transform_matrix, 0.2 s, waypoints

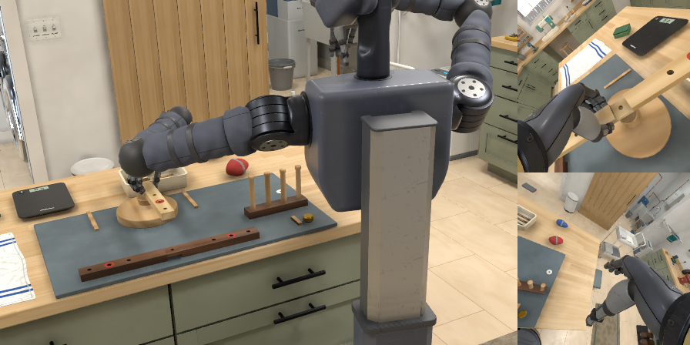R 466 -45 1353, 0 0 -100, 100 0 0, 96, tips 15 -12 123, 21 106 124, 4 106 125, -13 107 122, -28 104 102. L 494 519 1021, 9 3 -100, 19 -98 -1, 30, tips 16 -24 124, 21 -69 125, 5 -68 125, -12 -67 122, -28 -65 110. Base. Camera -1292 456 1771, 91 -13 -38, -16 -99 -5
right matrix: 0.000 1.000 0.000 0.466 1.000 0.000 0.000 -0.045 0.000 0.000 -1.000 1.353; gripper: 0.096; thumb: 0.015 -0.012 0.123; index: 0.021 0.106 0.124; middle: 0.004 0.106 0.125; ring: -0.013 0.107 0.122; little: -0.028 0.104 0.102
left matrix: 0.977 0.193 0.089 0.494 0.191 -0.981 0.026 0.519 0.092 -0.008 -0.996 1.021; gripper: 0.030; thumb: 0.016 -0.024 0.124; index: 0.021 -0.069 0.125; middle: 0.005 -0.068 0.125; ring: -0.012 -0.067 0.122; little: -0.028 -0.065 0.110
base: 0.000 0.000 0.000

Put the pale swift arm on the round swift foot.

left matrix: 0.977 0.193 0.091 0.495 0.191 -0.981 0.027 0.519 0.095 -0.009 -0.995 1.018; gripper: 0.015; thumb: 0.017 -0.061 0.109; index: 0.020 -0.047 0.118; middle: 0.005 -0.058 0.121; ring: -0.013 -0.061 0.120
